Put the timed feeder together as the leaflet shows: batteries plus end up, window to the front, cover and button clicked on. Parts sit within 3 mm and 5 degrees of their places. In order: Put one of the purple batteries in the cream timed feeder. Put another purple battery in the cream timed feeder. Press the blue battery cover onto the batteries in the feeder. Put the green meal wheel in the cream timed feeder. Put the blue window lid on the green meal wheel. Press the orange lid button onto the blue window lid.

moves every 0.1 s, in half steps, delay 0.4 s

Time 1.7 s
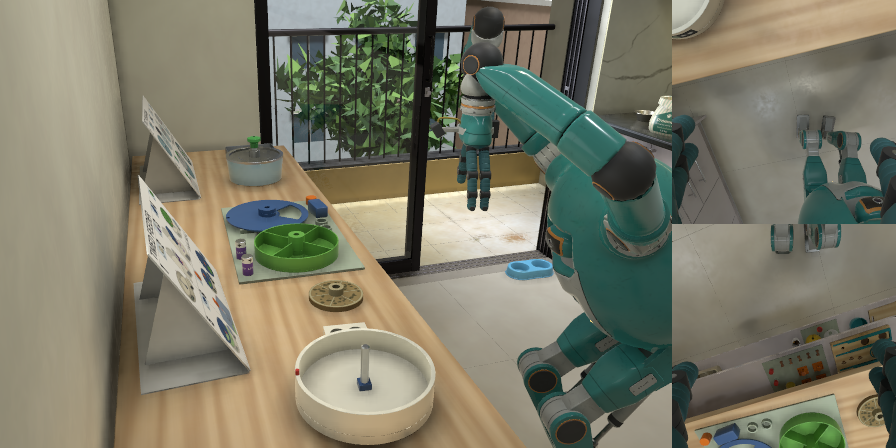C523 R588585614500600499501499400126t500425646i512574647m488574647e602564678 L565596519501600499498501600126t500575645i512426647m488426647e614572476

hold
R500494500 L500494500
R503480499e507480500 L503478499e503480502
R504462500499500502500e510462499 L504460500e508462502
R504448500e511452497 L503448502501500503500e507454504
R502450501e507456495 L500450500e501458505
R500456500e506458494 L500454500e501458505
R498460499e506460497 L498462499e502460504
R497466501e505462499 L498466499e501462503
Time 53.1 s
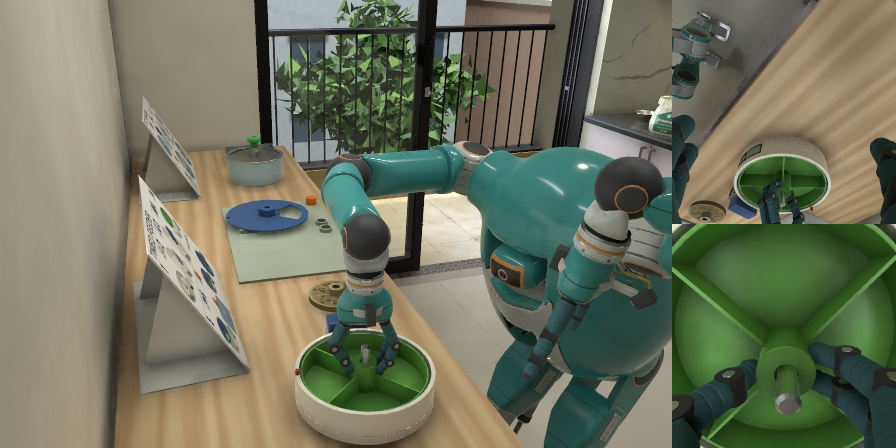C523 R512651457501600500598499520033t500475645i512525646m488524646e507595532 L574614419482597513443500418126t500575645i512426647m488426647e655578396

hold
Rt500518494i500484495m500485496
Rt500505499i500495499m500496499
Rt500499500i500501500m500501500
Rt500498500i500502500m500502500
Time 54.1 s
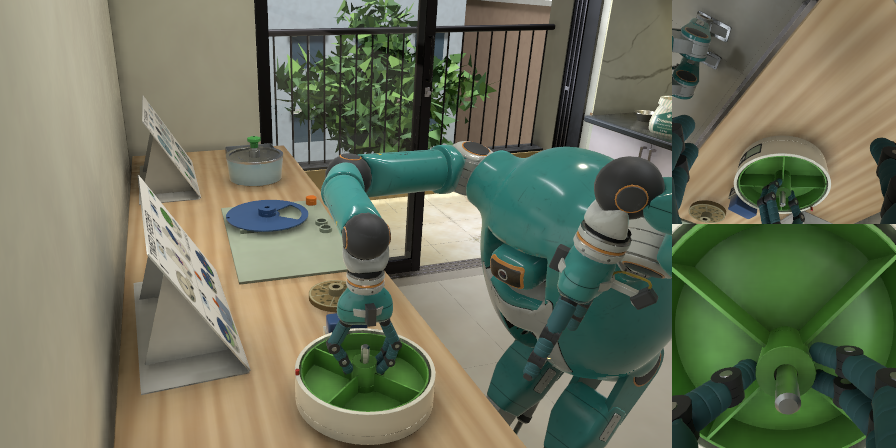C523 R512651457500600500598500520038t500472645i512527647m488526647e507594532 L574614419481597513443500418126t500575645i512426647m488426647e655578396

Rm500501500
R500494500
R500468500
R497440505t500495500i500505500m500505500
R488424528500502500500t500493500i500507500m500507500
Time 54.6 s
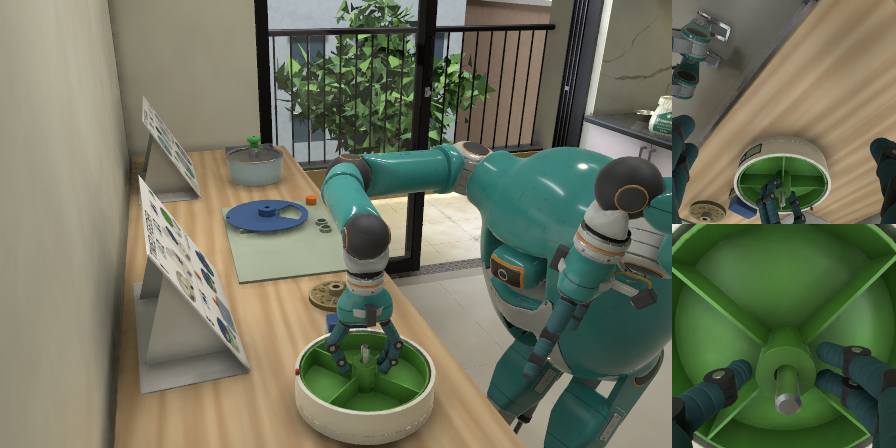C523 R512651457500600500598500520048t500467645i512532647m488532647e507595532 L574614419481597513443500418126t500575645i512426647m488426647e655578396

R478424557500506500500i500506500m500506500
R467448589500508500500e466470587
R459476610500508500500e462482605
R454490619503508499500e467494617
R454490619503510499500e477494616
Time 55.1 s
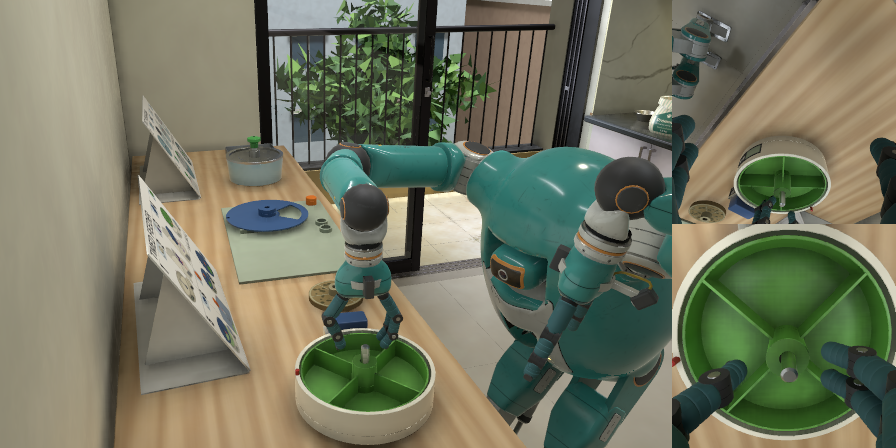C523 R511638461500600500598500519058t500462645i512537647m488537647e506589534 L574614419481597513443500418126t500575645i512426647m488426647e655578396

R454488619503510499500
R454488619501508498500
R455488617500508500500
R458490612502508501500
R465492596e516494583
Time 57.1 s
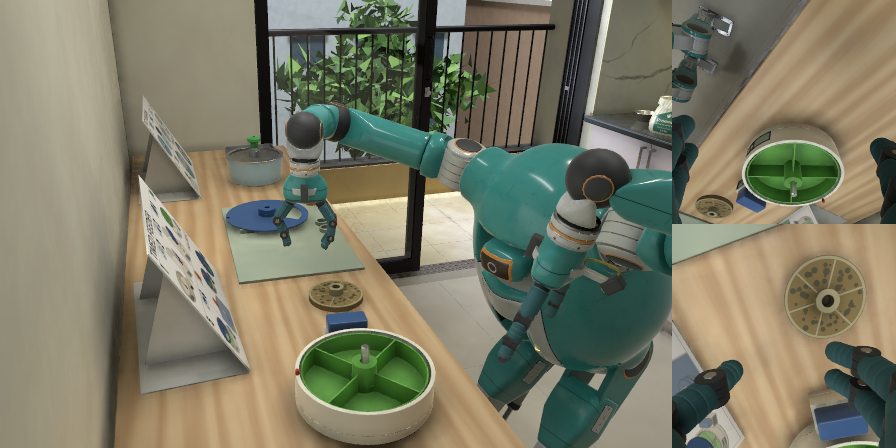C523 R484629536500600501600500501062t500460645i512539647m488539647e499584605 L567614430482597513441500420126t500575645i512426647m488426647e649578403

B499492496
hold
hold
hold
hold
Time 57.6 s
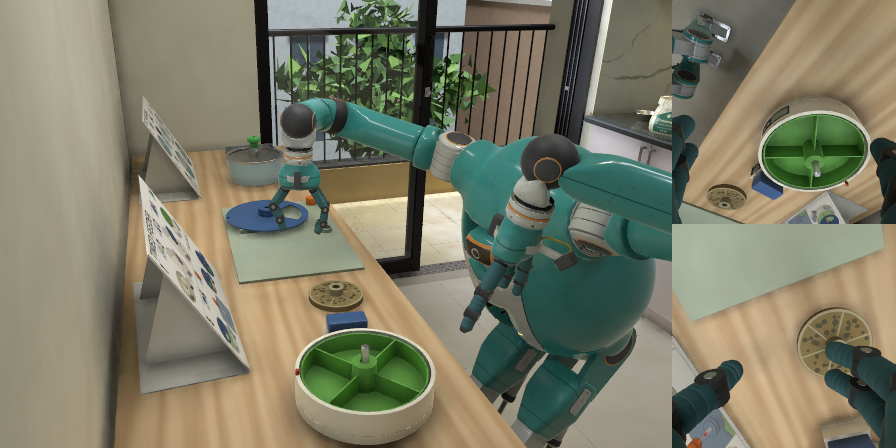C523 R480629554500600500600500497062t500460645i512539647m488539647e498584624 L560614445483598514438500422126t500575645i512426647m488426647e639578416

hold
hold
hold
R492504525500502500500
R484510555
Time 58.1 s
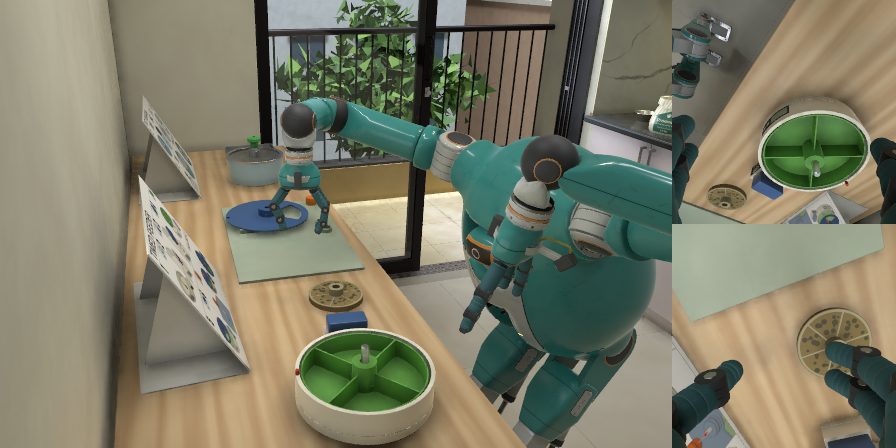C523 R480629553500600500600500497062t500460645i512539647m488539647e498584624 L560614444482597514438500422126t500575645i512426647m488426647e639578416

R474514584500504500500
R467518604500506500500
R465520612500508500500
R464520613500508500500
R464520613500508500500
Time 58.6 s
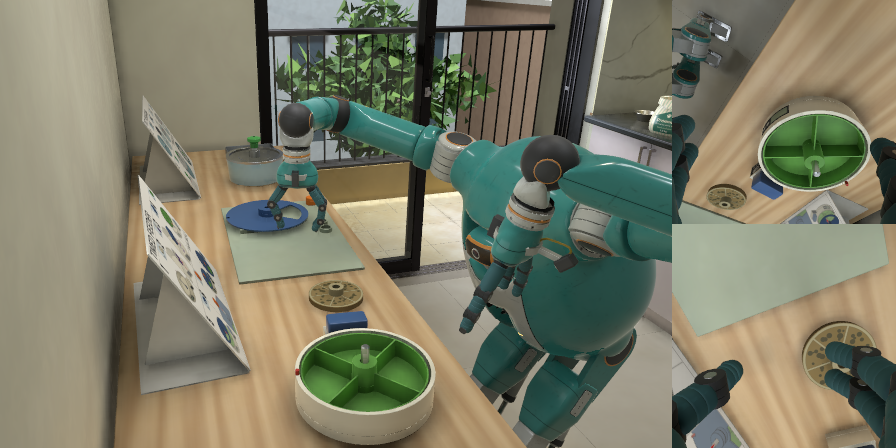C523 R478630561500600500600500496062t500460645i512539647m488539647e500584629 L560614444482597514438500422126t500575645i512426647m488426647e639578416

R464520613500508500500
R464520613500508500500
R464520613500508500500
R464520613502508501500
R464520613502508501500
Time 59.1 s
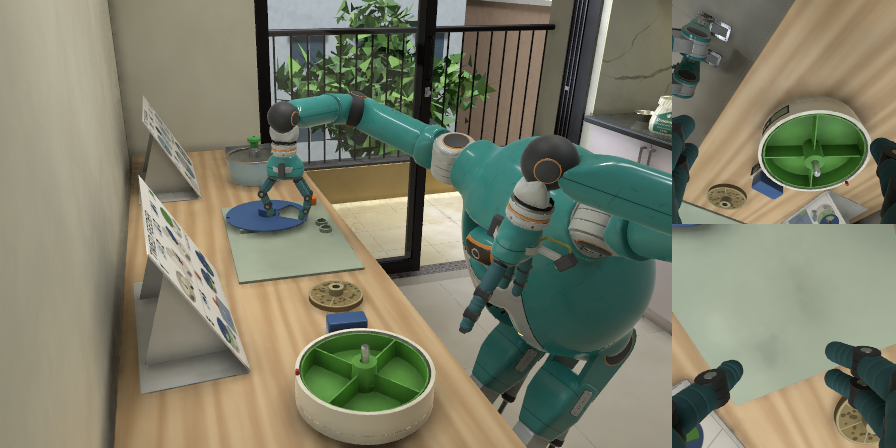C523 R468636592500600500599500488062t500460645i512539647m488539647e512585649 L560614444482597514438500422126t500575645i512426647m488426647e639578416

R464520613500508500500
R465518612500508500500
R465520612502508501500
R464520609502508501500
R471516590
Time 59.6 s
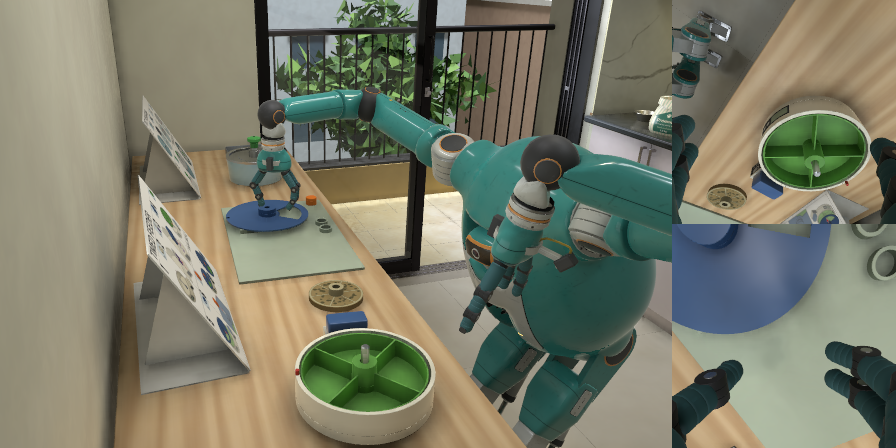C523 R459641623500600500598500481062t500460645i512539647m488539647e523584659 L560614444482597514438500422126t500575645i512426647m488426647e639578416

R478512566501504503500
R489506535
R496502511
R500500500
hold
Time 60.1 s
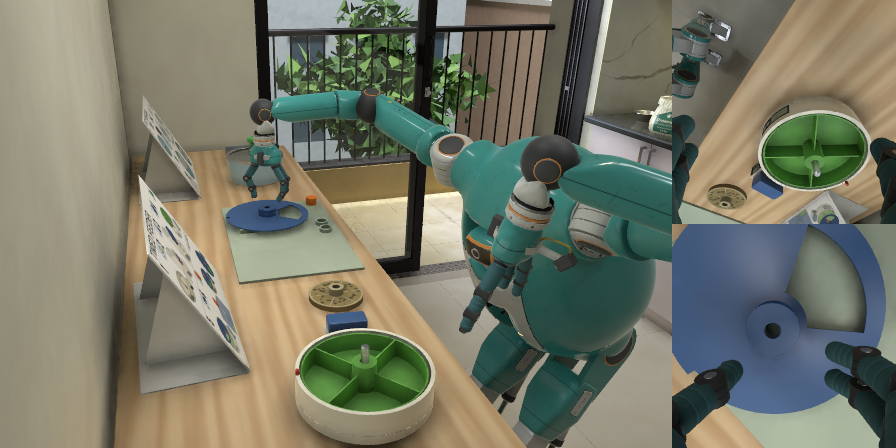C523 R450646650501600500597499475062t500460645i512539647m488539647e524585660 L560614444482597514438500422126t500575645i512426647m488426647e639578416

hold
hold
R499514502
R501528503
R501538503
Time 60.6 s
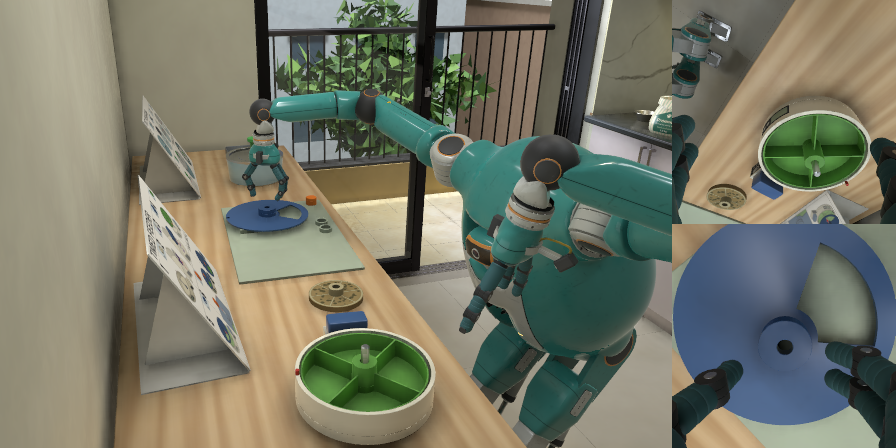C523 R449646653500600500597500474062t500460645i512539647m488539647e524586660 L560614444482597514438500422126t500575645i512426647m488426647e639578416

R500540500
R500538500
R500530500
R500518500
hold
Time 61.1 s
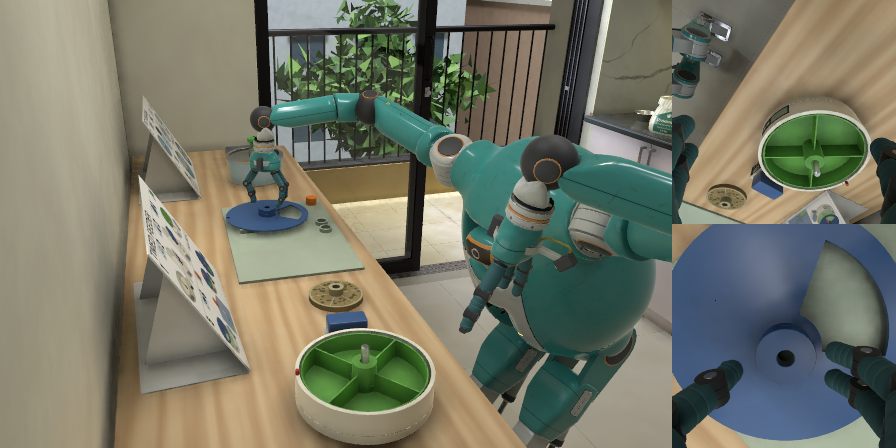C523 R449653653500600500597500474062t500460645i512539647m488539647e524587660 L560614444482597514438500422126t500575645i512426647m488426647e639578416

hold
Rt500504500i500496500m500496500
Rt500505500i500495500m500495500
Rt500505500i500495500m500495500
Rt500505500i500495500m500495500
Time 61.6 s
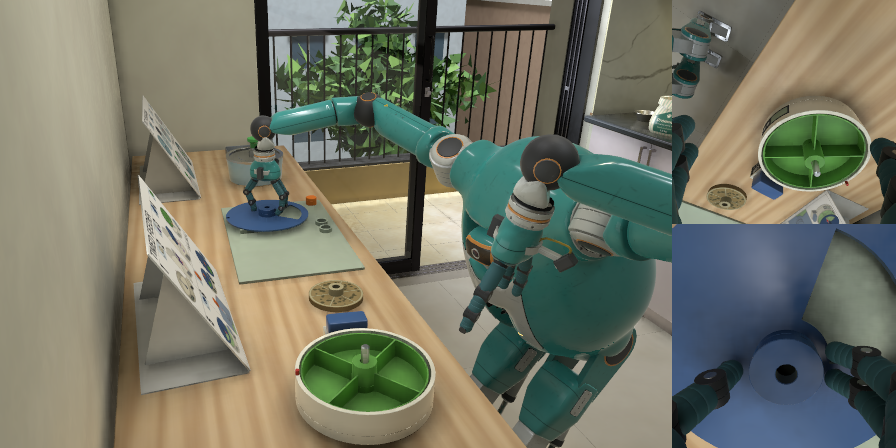C523 R449658653499600500597501474062t500460645i512539647m488539647e523588660 L560614444482597514438500422126t500575645i512426647m488426647e639578416

Rt500505500i500495500m500495500
Rt500505500i500495500m500495500
Rt500500501i500499500m500499500
Rt500510498i500492498m500492498
Rt500520494i500485496m500485496
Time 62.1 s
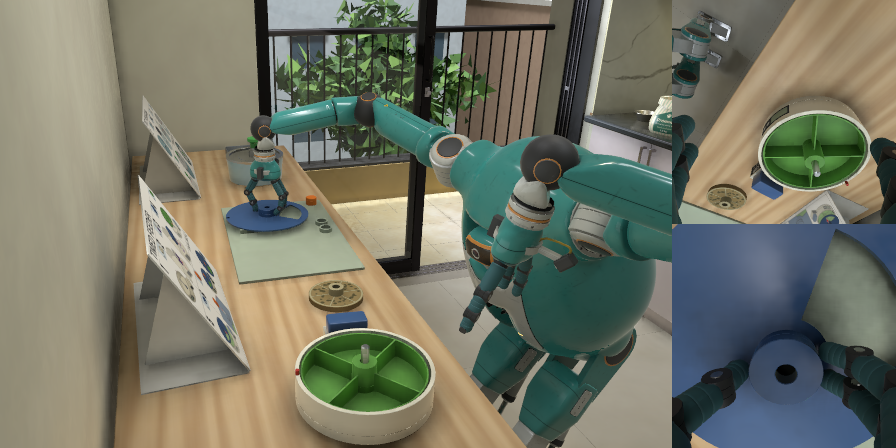C523 R449658653499600500597501474049t500467645i512533647m488533647e523588660 L560614444482597514438500422126t500575645i512426647m488426647e639578416

Rt500528490i500479494m500479494
hold
Rt500527490i500478494m500478494
hold
hold
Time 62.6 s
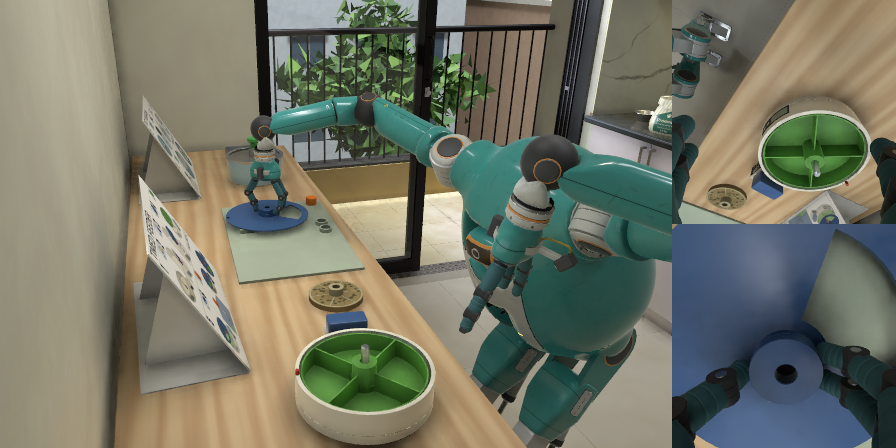C523 R449658653499600500597501474045t500469645i512531646m488531646e523588660 L560614444482597514438500422126t500575645i512426647m488426647e639578416

R500470500
R502440492
R512426463
R523432428501502498500
R530446401
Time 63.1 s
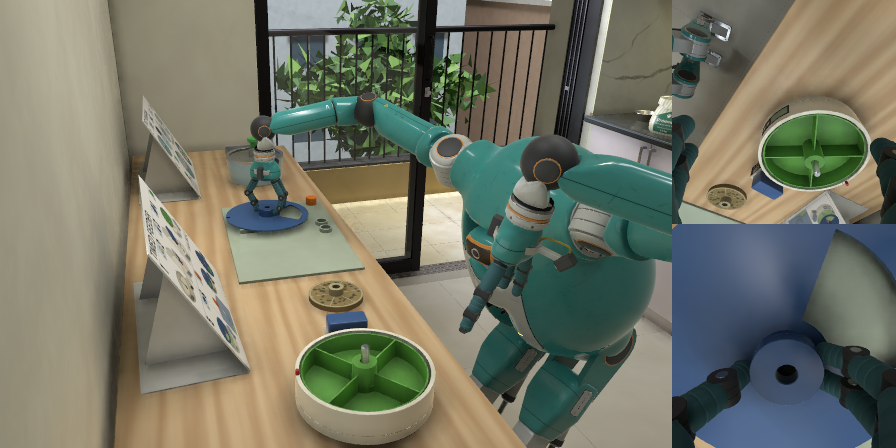C523 R449658653500600500597500474044t500470645i512531646m488531646e523588660 L560614444482597514438500422126t500575645i512426647m488426647e639578416

R532460389500502500500
R535468384498504499500
R536468382498504499500
R536468382
R535468384498502499500e464502470
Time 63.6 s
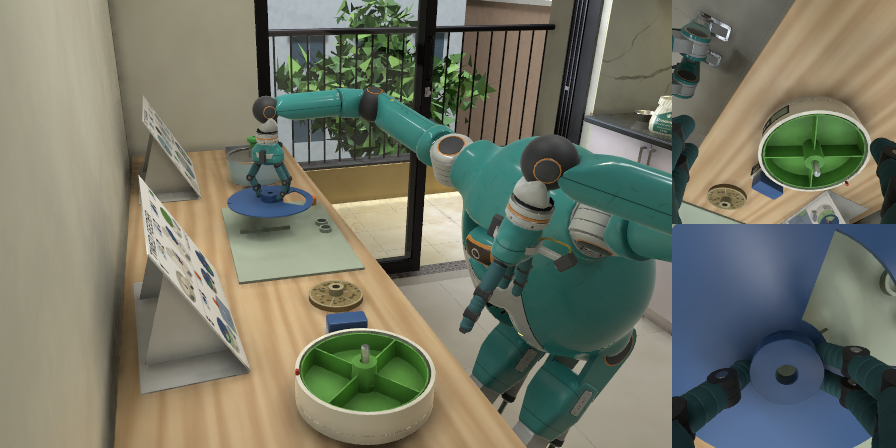C523 R454641637500600501596500473044t500470645i512531646m488531646e525584661 L560614444482597514438500422126t500575645i512426647m488426647e639578416

R535470384498504499500
R536470387
R529478406500502500500
R522486430
R512494463
